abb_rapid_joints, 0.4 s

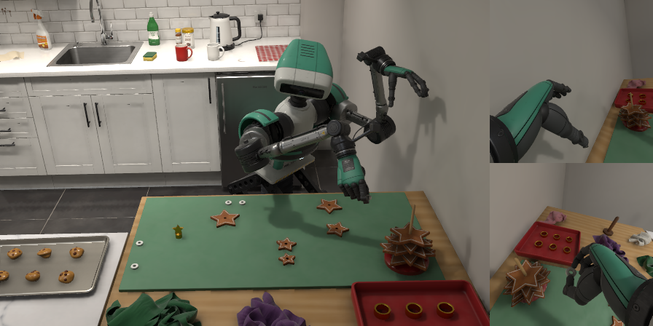R joints 123 53 -81 74 64 -87 80, 674 -386 233, 34 24 -91, 57 -83 0, 7, tips 17 31 106, 18 63 107, 6 45 65, -10 42 58, -22 41 52. L joints 95 -8 -16 102 10 -108 38, 546 4 391, 51 -38 -77, -84 -6 -53, 96, tips 15 12 123, 21 -106 124, 4 -106 125, -12 -107 122, -28 -104 102. Torso joints 167. Base. Camera 1372 -1542 1093, -63 60 -49, 70 71 -3
T_ROB_R: MoveAbsJ [123.3,53.3,-80.9,73.5,63.9,-86.5,79.6], vmax, fine, tool0;
T_ROB_R: g_MoveTo 7.3;
T_ROB_R: Set_thumb [17.4,31.5,106.3];
T_ROB_R: Set_index [17.8,62.6,107.3];
T_ROB_R: Set_middle [6.2,44.9,64.8];
T_ROB_R: Set_ring [-10.5,41.8,57.5];
T_ROB_R: Set_little [-22.0,41.5,52.2];
T_ROB_L: MoveAbsJ [94.5,-8.4,-16.2,101.5,9.9,-108.0,37.6], vmax, fine, tool0;
T_ROB_L: g_MoveTo 96.0;
T_ROB_L: Set_thumb [15.2,12.0,123.1];
T_ROB_L: Set_index [21.1,-105.7,124.2];
T_ROB_L: Set_middle [4.0,-106.3,125.3];
T_ROB_L: Set_ring [-12.5,-106.9,121.5];
T_ROB_L: Set_little [-28.1,-104.4,102.2];
Set_torso [166.9];
Set_base [0.0,0.0,0.0];

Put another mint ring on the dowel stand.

T_ROB_R: MoveAbsJ [122.0,33.4,-81.1,45.4,66.9,-76.1,65.7], vmax, fine, tool0;
T_ROB_R: g_MoveTo 0.0;
T_ROB_R: Set_thumb [17.6,34.2,104.5];
T_ROB_R: Set_index [18.4,59.5,106.1];
T_ROB_R: Set_middle [6.2,44.9,64.7];
T_ROB_R: Set_ring [-10.6,41.9,57.4];
T_ROB_R: Set_little [-21.7,41.5,52.1];
T_ROB_L: MoveAbsJ [94.6,-8.4,-16.1,101.6,9.9,-108.0,37.6], vmax, fine, tool0;
T_ROB_L: Set_thumb [15.1,12.0,123.1];
